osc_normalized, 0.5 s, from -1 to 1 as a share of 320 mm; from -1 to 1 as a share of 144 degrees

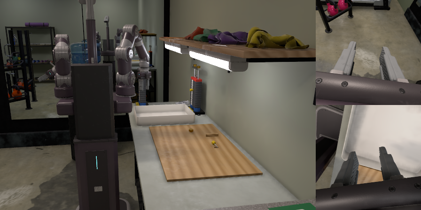R 304 -335 244, -1 0 -100, 52 -86 -1, 41. L 460 422 304, 23 85 -48, 96 -27 -2, 46. Base. Camera -1709 -128 662, 95 -15 -26, -15 -99 0

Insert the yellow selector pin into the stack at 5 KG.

[-0.182, -0.145, -0.120, -0.015, 0.006, -0.022, 0.12, 0.000, 0.000, -0.001, 0.000, 0.000, 0.000, 0.01, 0.000, 0.000, 0.000]
